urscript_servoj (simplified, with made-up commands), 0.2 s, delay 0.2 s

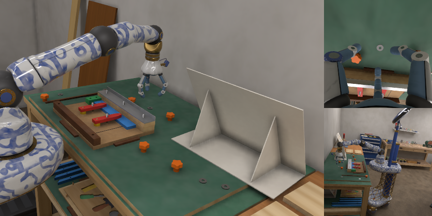R joints 0 67 43 41 140 -80 -42, 684 151 87, 2 0 -100, -35 -93 -1, 75, tips 0 -52 147, 35 20 142, -38 22 146. Torso joints 530. Base. Camera -133 -915 593, 59 71 -39, 79 -61 8
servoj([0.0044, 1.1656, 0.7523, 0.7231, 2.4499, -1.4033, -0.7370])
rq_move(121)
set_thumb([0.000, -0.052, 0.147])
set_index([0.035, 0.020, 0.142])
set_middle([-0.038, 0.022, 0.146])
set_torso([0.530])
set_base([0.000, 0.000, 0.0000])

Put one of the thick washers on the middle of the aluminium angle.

servoj([-0.0345, 1.2023, 0.7386, 0.6273, 2.4487, -1.4698, -0.7282])
rq_move(172)
set_thumb([0.000, -0.035, 0.136])
set_index([0.026, 0.015, 0.132])
set_middle([-0.024, 0.014, 0.133])
